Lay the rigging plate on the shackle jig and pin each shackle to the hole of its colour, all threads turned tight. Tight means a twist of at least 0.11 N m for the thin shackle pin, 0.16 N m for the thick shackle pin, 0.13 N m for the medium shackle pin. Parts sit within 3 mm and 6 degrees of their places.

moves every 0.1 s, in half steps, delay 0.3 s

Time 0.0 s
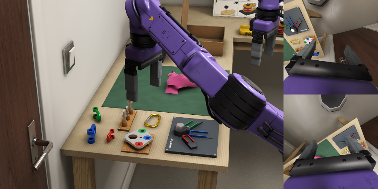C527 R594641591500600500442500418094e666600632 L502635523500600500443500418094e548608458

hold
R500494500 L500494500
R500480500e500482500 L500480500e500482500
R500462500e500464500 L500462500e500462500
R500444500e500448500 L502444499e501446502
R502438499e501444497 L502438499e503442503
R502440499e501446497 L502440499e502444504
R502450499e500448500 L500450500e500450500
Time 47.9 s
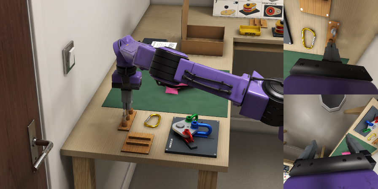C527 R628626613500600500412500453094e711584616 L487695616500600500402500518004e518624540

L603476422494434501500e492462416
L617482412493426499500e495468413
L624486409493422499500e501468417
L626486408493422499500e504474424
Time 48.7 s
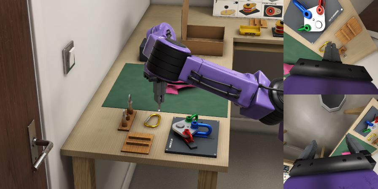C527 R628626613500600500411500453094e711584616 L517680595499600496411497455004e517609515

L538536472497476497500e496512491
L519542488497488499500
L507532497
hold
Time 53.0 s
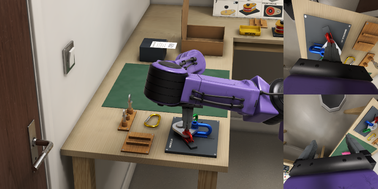C527 R629626613500600500412500453094e711584616 L537695581500600500404500527004e514619503

L500506500500636500500
L500506500500636500500e497520497
L500506500500638500500
L500506500500638500500
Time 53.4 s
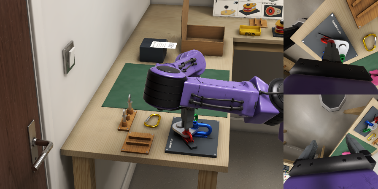C527 R629626613500600500411500453094e711584616 L537695581500600500465500594004e514622502

L500506500499638498500
L500506500500638500500
L500506500500638500500
L500506500500636500500
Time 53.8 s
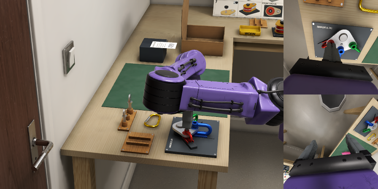C527 R629626613500600500412500453094e711584616 L537695581500600500547500588004e513625502

L500506500499636498500e498514496
L500506500499636498500
L500506500499638498500
L500506500500630500500
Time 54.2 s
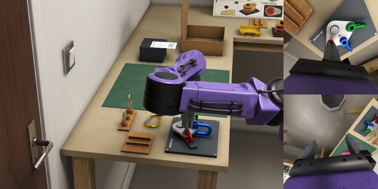C527 R629626613500600500411500453094e711584616 L537695581499600500597501525004e513626502

L500506500500592500500
L500506500500546500522
hold
hold
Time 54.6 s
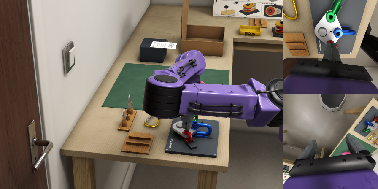C527 R629626613500600500412500453094e711584616 L537695581500600500590500456004e513627501

hold
hold
hold
hold
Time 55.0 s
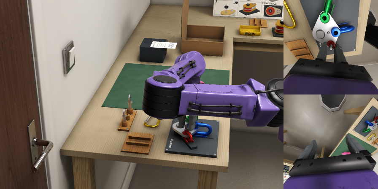C527 R628626613500600500411500453094e711584616 L537696581500600500584500446026e513628501

hold
L500500500500452500500
L500500500500400500500e499498498
L500498500500362500500
L500498500500354500500
